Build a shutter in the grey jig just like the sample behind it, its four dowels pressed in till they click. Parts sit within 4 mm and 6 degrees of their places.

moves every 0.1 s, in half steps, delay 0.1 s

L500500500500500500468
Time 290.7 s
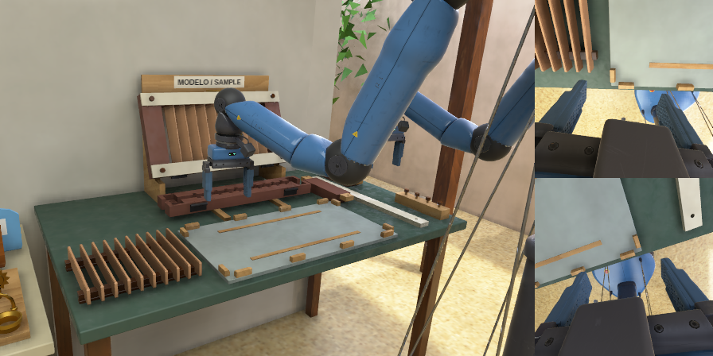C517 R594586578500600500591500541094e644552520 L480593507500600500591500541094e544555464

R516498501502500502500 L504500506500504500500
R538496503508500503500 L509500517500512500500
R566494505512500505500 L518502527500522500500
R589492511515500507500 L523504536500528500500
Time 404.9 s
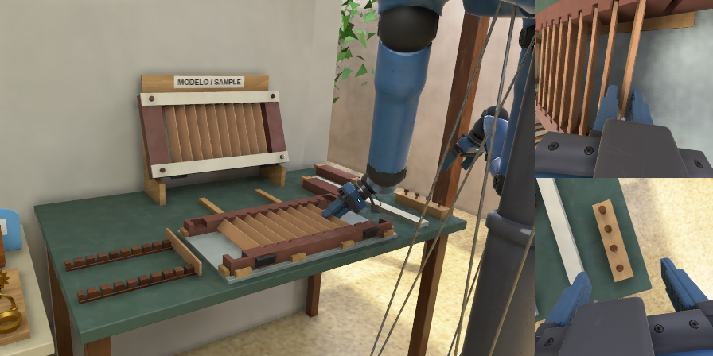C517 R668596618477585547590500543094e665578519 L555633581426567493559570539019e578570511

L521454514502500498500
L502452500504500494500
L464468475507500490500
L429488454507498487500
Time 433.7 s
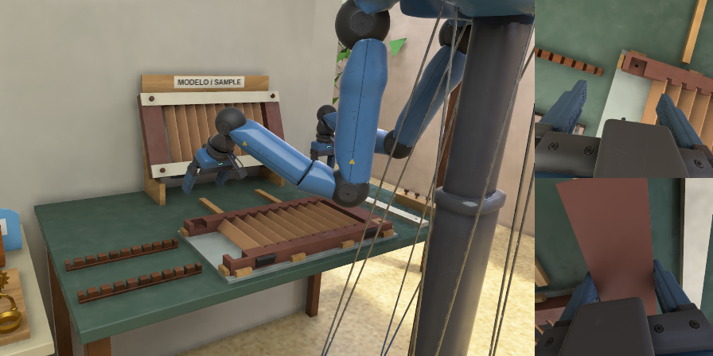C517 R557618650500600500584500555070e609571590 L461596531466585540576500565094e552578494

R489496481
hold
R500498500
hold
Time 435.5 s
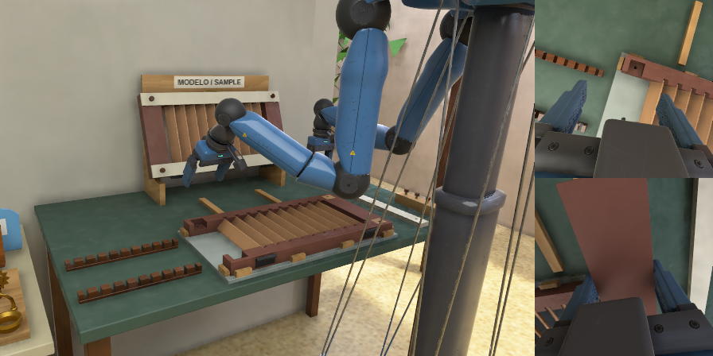C517 R554611645500600500584500555070e609565588 L460590531466585540576500565094e552572494

L500494500
hold
hold
hold
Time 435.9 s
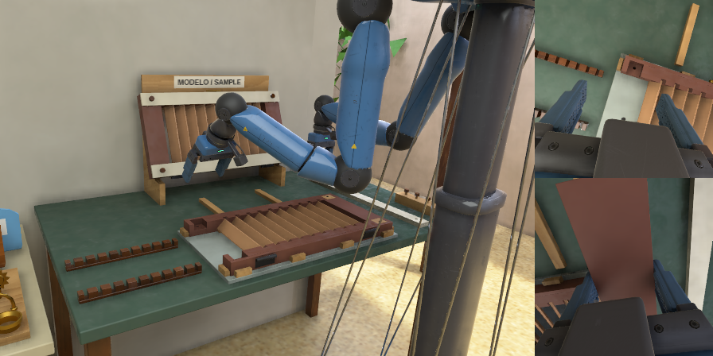C517 R554609644500600500584500555070e609563588 L461587531466585540576500565094e552569494

hold
B500503500
B499509500
B497518500
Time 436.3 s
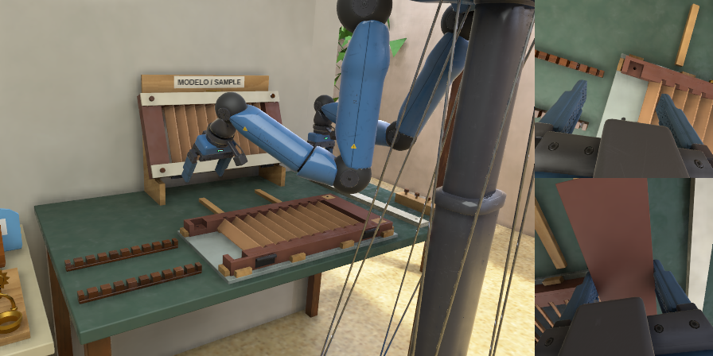C517 R553609644500600500584500555070e608563588 L460587531466585540576500565094e552569493

B496527501
B496536501
B495542501
B494546501
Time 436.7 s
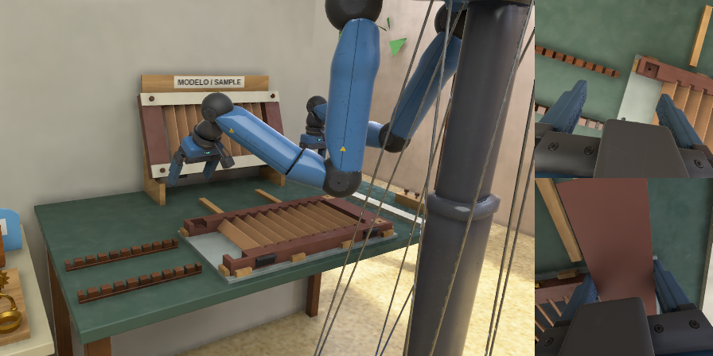C517 R544609634500600500583500555070e601563579 L451587521466585539576500565094e544569485

B494548501
B494549500
B493548500
B494546501
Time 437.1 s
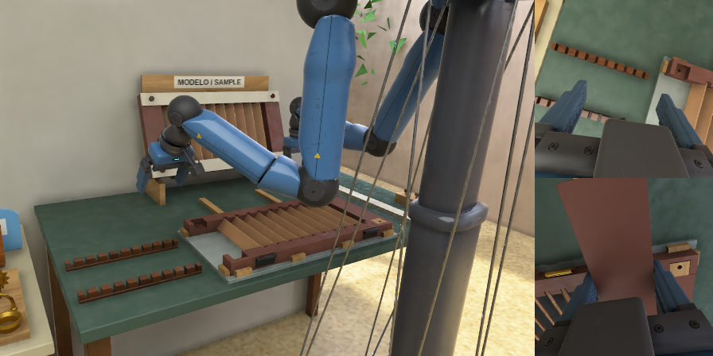C517 R529609617500600500583500555070e586563563 L436587504466585540576500565094e530569469

B495542501
B495536501
B496529501
B497521500
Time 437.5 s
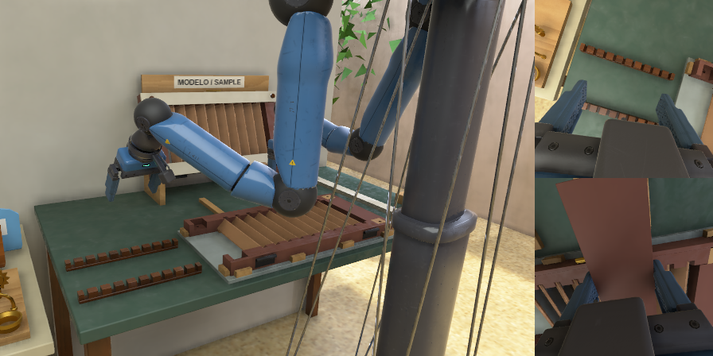C517 R516609603500600500583500556070e573563549 L424588490466585540575500566094e517569454

B498512500
hold
hold
hold
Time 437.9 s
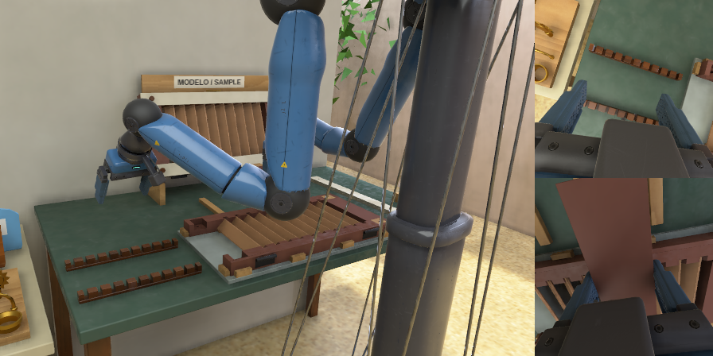C517 R513609600500600500583500556070e569563544 L421587486466585540575500566094e513569449

hold
hold
hold
hold
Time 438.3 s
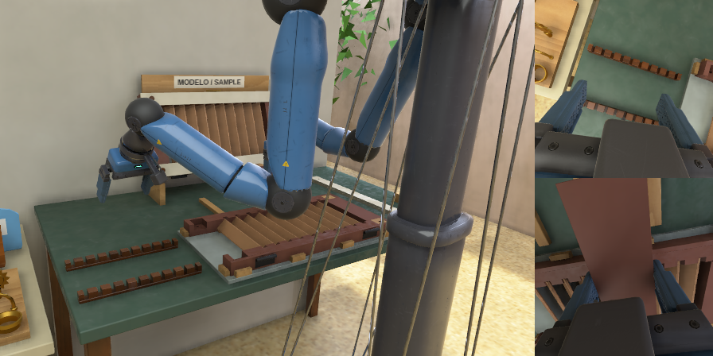C517 R513609601500600500583500556070e569563544 L421587487466585539575500566094e513569450

hold
hold
hold
R490500479
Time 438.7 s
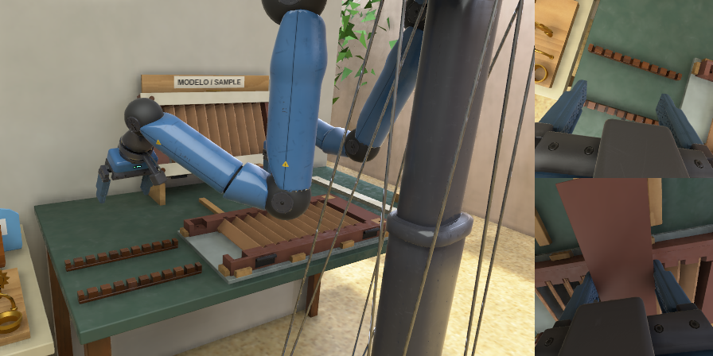C517 R513609601500600500583500556070e569563544 L421587487466585539575500566094e513569449

R477504456
R465506437
R456508422
R454510414
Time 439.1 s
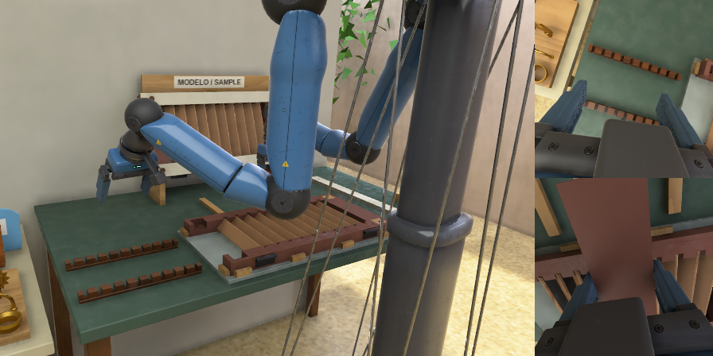C517 R507610590500600500583500556070e569564541 L421587487466585539575500566094e513569450

R453510412
R453510412
R453512412
R451512412
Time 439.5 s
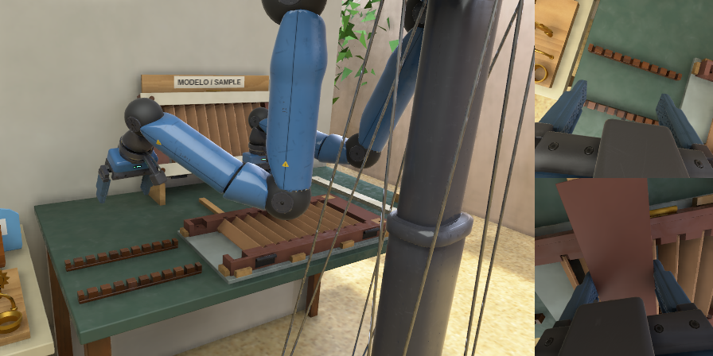C517 R497613570500600500583500556070e567565534 L421587487466585539575500566094e513569450

R451510412
R451508412
R452510414
R452510414
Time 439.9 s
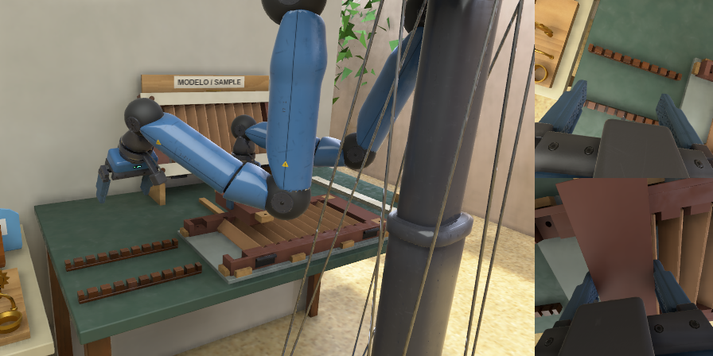C517 R485616551500600500583500556070e563564530 L421587487466585539575500566094e513569450

R452510414
R452508416498502500500
R458510425
R470514448
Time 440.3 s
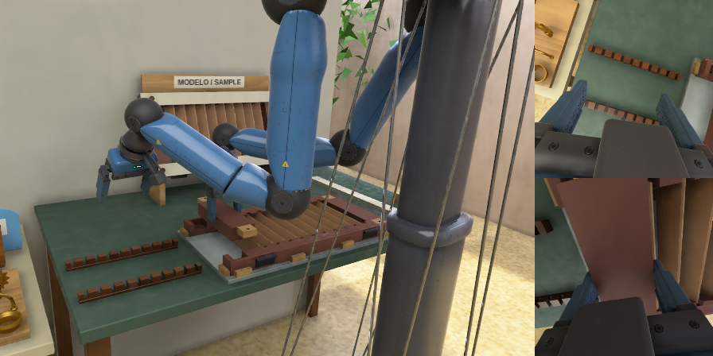C517 R475619532501600500584499555070e555561525 L421587487466585539575500566094e513569450

R484518473
R495512490
hold
hold
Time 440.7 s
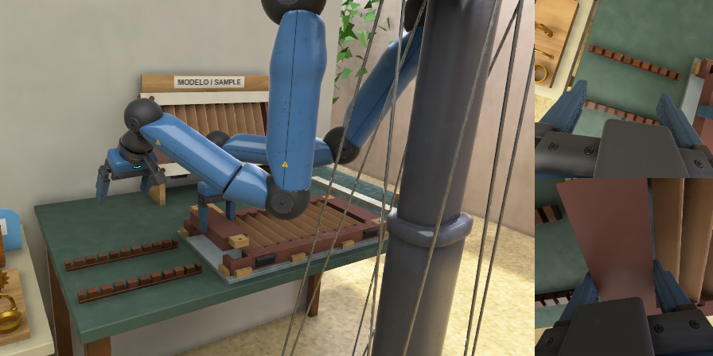C517 R472623526501600500584500555070e551559522 L421587487466585539575500566094e513569450

hold
R500504500
R498514500
R500518500
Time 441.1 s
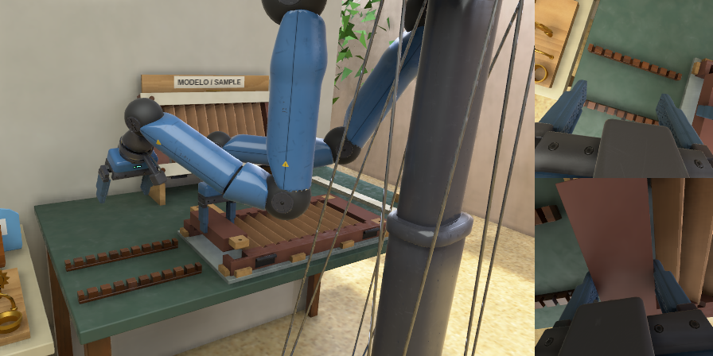C517 R472624526500600499584500555070e551559523 L421587487466585539575500566094e513569450

R500518500
R502524500
R500530500
R500530500
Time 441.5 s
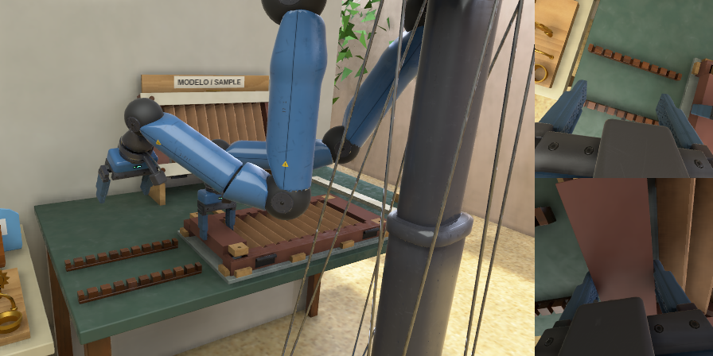C517 R472630526501600499584500555070e550559523 L421587487466585539575500566094e513569450

R502526500
R500514500
hold
hold
